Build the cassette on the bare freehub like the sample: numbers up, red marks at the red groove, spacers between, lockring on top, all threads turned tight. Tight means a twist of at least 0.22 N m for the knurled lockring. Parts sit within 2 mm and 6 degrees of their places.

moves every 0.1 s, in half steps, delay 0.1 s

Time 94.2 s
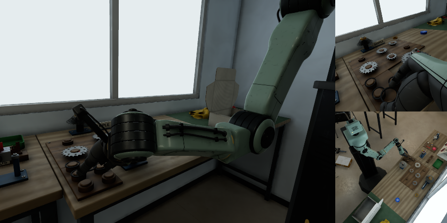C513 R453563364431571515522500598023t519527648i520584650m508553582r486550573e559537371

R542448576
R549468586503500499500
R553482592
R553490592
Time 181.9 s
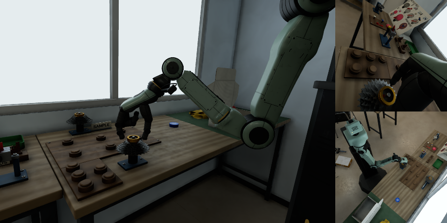C513 R474557401498600500401498488037t519517649i520594650m508552585r487550574e576545399

Rm500500503r500499504
hold
hold
Rm500500501
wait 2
R516504518
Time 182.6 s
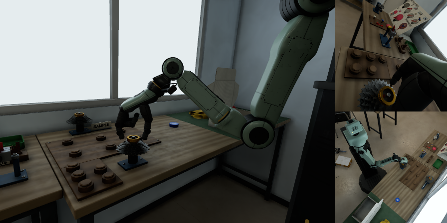C513 R474557401498600500401498488037t519517649i520594650m508552590r487548579e576545399

R532506536500498500500
R536504536499498497500
R532500526499498497500
R534500513
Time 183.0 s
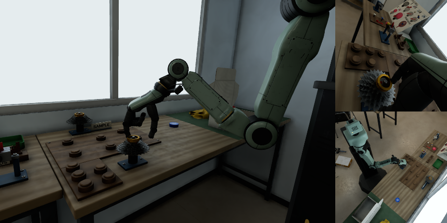C513 R480557408499600500401499487039t519517649i519598650m508552590r487548579e579546399

R539500502501498498500i500495499
R536500488i501494499
R533500475501496498500
R521502463i502497500
